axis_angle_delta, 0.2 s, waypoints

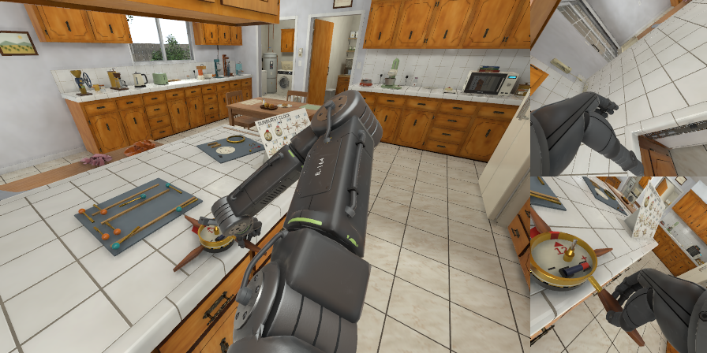R 234 -536 79, 2 1 -100, -10 -99 -2, 18, tips 13 24 104, 20 56 105, 5 54 105, -8 33 49, -17 32 46. L 471 200 343, 0 0 -100, -100 0 0, 81, tips 13 10 103, 18 -89 104, 3 -90 105, -11 -90 102, -24 -88 86. Base. Head -77 30. Camera 71 -89 571, 19 -85 -50, -98 -22 0

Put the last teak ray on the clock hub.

right position: -0.5 -0.4 -4.0; rotation: 0.00 0.20 -0.98 2.5; gripper: 0.3; thumb: 0.2 1.6 -0.5; index: -0.1 -0.8 -0.2; middle: -0.1 -0.9 -0.3; ring: 0.0 0.0 0.0; little: 0.0 0.0 0.0
left position: 0.0 0.0 0.0
base: 0.0 0.0 0.0
head: 0.1 0.0
